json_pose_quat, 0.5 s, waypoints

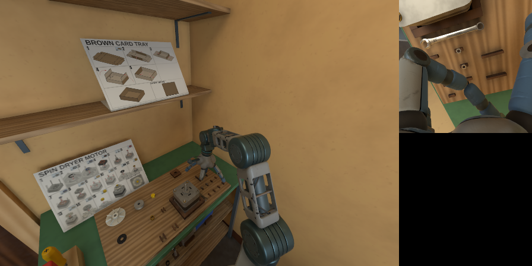R 558 -122 103, -1 6 -100, 75 -66 -5, 2, tips 0 -11 127, 112 0 148, 0 10 128, -112 0 148. Base. Camera 24 129 730, 80 -33 -50, -38 -93 0
{"arm": {"position": [0.558, -0.122, 0.103], "rotation": [0.029, -0.910, -0.413, -0.009], "gripper": 0.002, "thumb": [0.000, -0.011, 0.127], "index": [0.112, 0.000, 0.148], "middle": [0.000, 0.010, 0.128], "ring": [-0.112, 0.000, 0.148]}, "base": [0.000, 0.000, 0.000]}

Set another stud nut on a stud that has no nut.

{"arm": {"position": [0.536, -0.014, 0.146], "rotation": [0.013, -0.702, -0.712, 0.001], "gripper": 0.000, "thumb": [0.000, -0.009, 0.125], "index": [0.107, 0.000, 0.150], "middle": [0.000, 0.008, 0.125], "ring": [-0.115, 0.000, 0.146]}}
